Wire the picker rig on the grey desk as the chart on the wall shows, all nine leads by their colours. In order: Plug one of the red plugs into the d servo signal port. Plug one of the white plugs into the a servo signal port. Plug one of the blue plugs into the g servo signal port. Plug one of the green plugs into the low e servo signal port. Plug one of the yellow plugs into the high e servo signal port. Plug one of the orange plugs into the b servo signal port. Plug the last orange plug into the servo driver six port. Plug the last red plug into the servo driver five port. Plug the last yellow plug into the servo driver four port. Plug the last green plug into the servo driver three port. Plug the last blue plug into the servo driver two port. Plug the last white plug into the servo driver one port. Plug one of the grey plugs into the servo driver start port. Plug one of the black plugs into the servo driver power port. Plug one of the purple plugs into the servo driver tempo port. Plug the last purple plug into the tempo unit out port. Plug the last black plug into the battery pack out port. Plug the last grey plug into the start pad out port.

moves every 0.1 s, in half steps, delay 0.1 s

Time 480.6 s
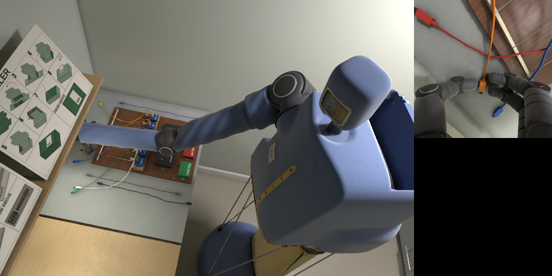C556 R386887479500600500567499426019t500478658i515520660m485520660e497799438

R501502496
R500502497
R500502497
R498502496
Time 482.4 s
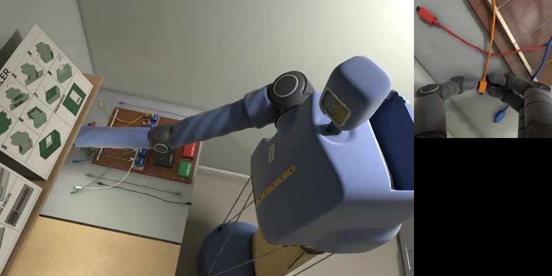C556 R386888478508599508567500426019t500478659i515520660m485520660e491792438

hold
Rt500504499i500497500m500498501
Rt500505500i500495501m500496501
Rt500505500m500496501
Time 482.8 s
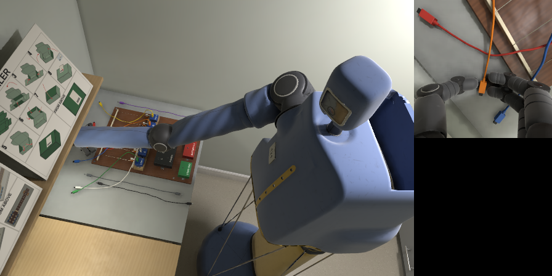C556 R386888478509599508567500426014t500481659i515518660m485518660e491792439

Rt500504500i500495500m500495500
Rt500503500i500494500m500495501
Rt500500499i500494500m500499501
Rt500498499i500494499m500501500
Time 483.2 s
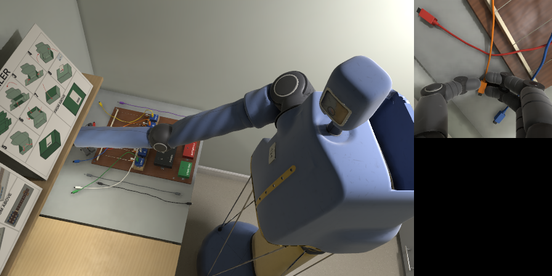C556 R386888478509599508568500426006t500484659i515512661m485514660e491792439

Ri500494499
Ri500494499
Ri500494499
R504496498t500502500i500499499
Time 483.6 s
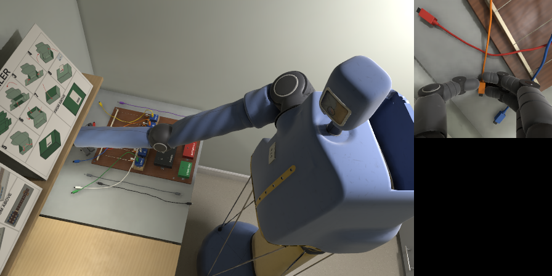C556 R386888478509599508567500426006t500482658i515507661m485514659e491792439

Rt500504499i500498498m500499500
Rt500505499m500498500
Rt500504498i500497498
Rt500504498i500496498m500497499
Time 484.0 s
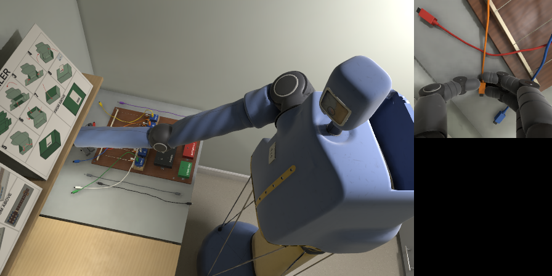C556 R386888478509599508567500426005t500483658i515507660m485514659e491792439

Rt500505498
Rt500505498m500496499
hold
hold
R503494500
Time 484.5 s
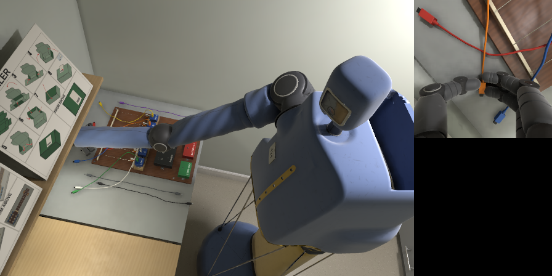C556 R386888478509599508567500426004t500484658i515507661m485514659e491792439

R503490500
R504482498
R504478498t500505498i500495497
R504474498
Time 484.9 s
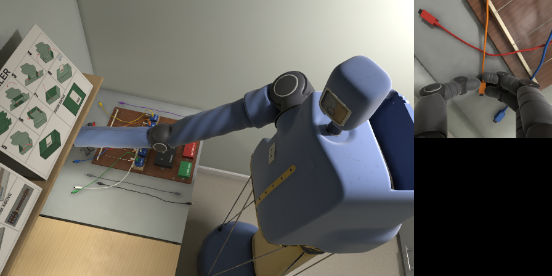C556 R386886478509599508567500426004t500484658i515507661m485514660e491792439

R504474498
R503480500
hold
hold
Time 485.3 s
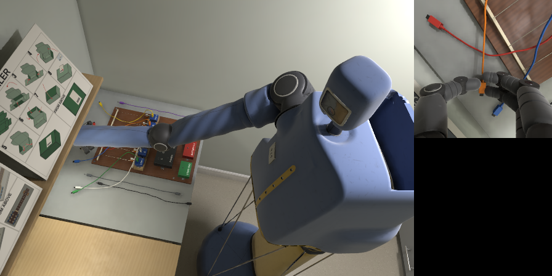C556 R386883478509599508568500426004t500484658i515507661m485514660e490791439

hold
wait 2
R506494497
hold
hold
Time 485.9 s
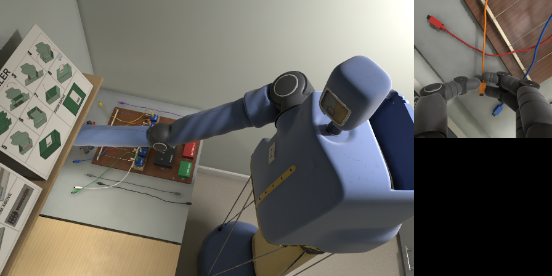C556 R386883478509599508567500426004t500484658i515507661m485514660e490791439

hold
R504504498
R504514498
R504516498
R504512498
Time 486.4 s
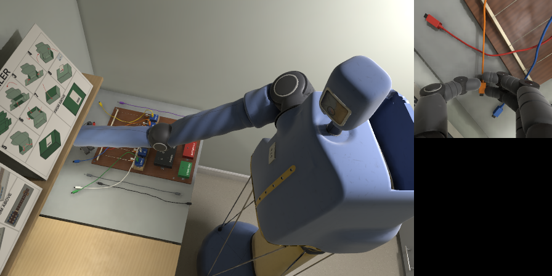C556 R386885478509599508567500426004t500484658i515507661m485514660e490791439

R504508498
R504504498
hold
R504496498
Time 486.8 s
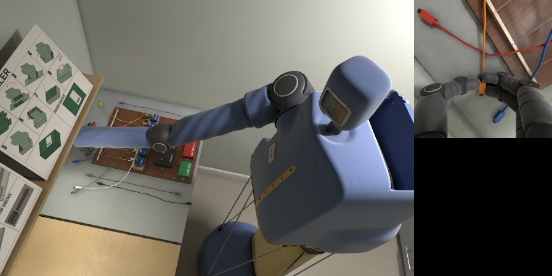C556 R386888478509599508567500426004t500484658i515507661m485514660e490791438

Rt500502498i500499498m500498499
Rt500498499i500507499m500503499
Rt500494500i500512499m500506500
Rt500494501i500512500m500506500
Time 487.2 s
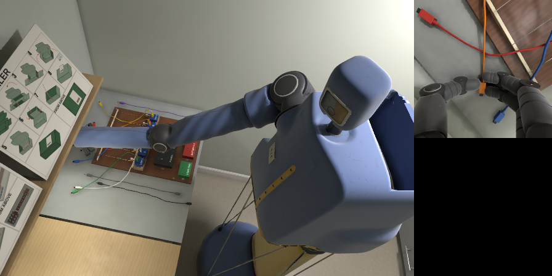C556 R386888478509599508567500426007t500483658i515511660m485516659e490791438

hold
Rt500499500i500503500
hold
hold
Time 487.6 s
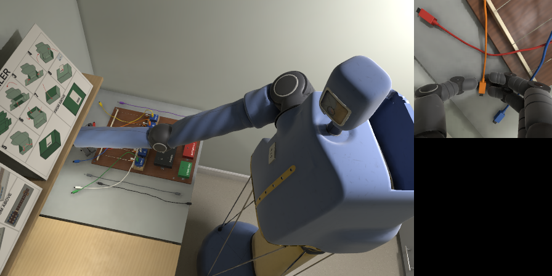C556 R386888478509599508567500426020t500478658i515520660m485520660e490791438

hold
hold
hold
R504494498500494503500
R503494497500488503500
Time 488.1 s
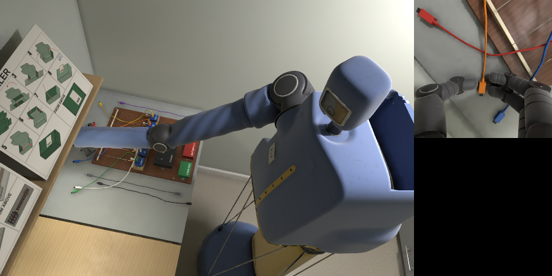C556 R386888478508599508569500427019t500478658i515520660m485521660e491792438

R503498497499488501500
R500498497499490501500
hold
hold
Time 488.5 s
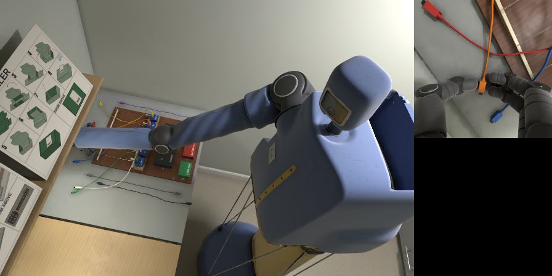C556 R385888478507599508574500432019t500478658i515520660m485520660e492794438

Rm500500501
Rt500506500i500495500m500496500
Rt500505500
Rt500504500i500495500m500496500
Rt500503500i500495500m500496500
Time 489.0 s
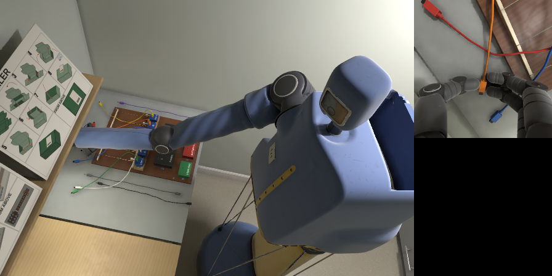C556 R385888478506599508574500432010t500483658i515516660m485517659e492794438

Ri500495500m500496501
Rt500503500i500495500m500496501
Rt500499500i500500499m500500501
Rt500501498i500499498m500500499
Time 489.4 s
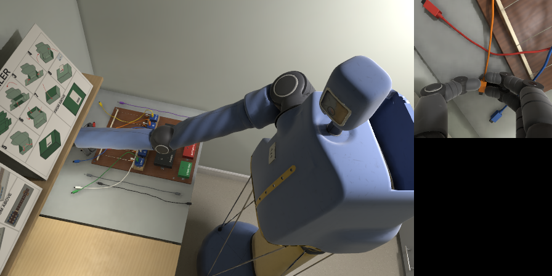C556 R385888478506599508574501432007t500484659i515512661m485514660e492794438

Rt500503497i500498498m500498498
Rt500504497
Ri500497499
R504496498t500504499m500497499
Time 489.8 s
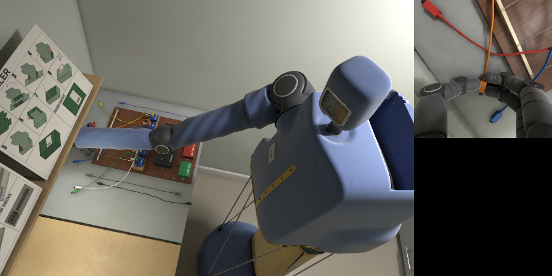C556 R385888478507599508574500432006t500485657i515512660m485514659e492794438

hold
Ri500497499
Ri500496498
hold
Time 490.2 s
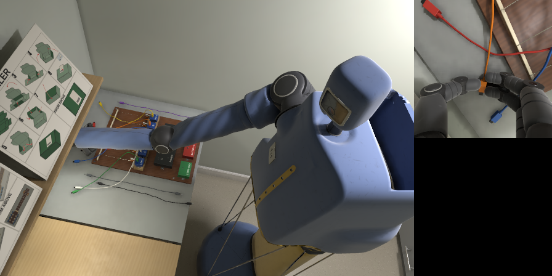C556 R385888478506599508574501432006t500485658i515512660m485514659e492794438

hold
R503492500
R503486500e496496507
R504478498
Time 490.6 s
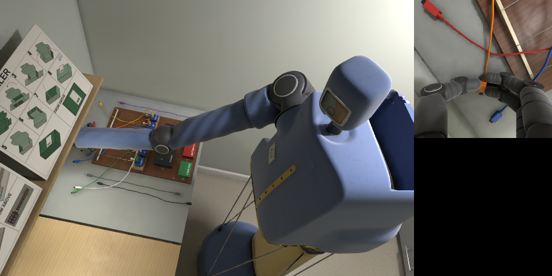C556 R385887478506599508574501432006t500485658i515512660m485514659e493794438

R506476500
R503472500
R503476497
hold
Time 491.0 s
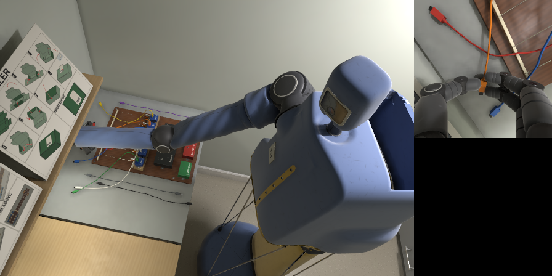C556 R385883478506599508574501432006t500485658i515512660m485514659e493795439

hold
hold
R510486501502494510500
R517476502506486520500
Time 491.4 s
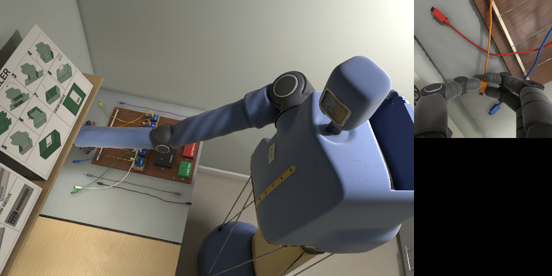C556 R385882478504600508575503433006t500485658i515512660m485514659e495797439

R524470503510482528500
R524466503513480533500
R531464504516474536500
R536458506520468537500
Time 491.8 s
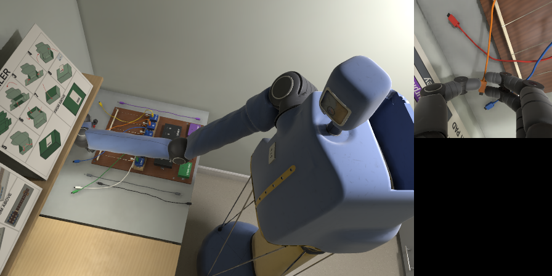C556 R390876479479597515581526447006t500485658i515512660m485514659e517818434

R540452510525464534500
R543450512531460528500
R546452512536458523500
R546454512538458521500
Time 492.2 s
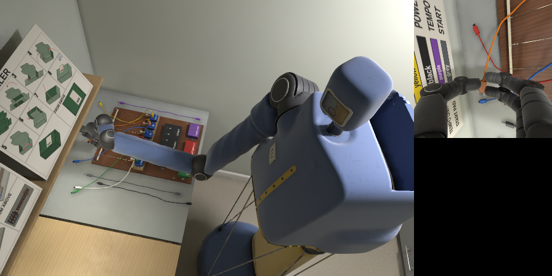C556 R396867481458588523584547474006t500485658i515512660m485514659e536829426

R547456514538458521500e616544474
R549458512539458520500
R551460512542458520500
R553460513543458518500
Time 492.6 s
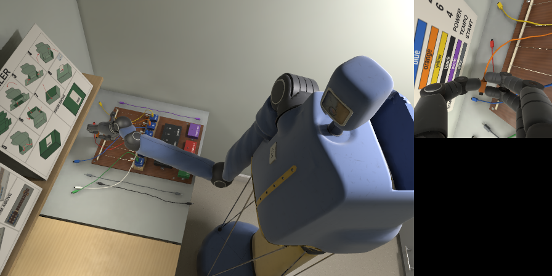C556 R407857484437572530578560520006t500485658i515512660m485514659e565841422

R556462516542460517500e615526511
R556464519542460517500m500496498e616522531
R560466520545460517500e619516545
R564466519545462517500e621510560
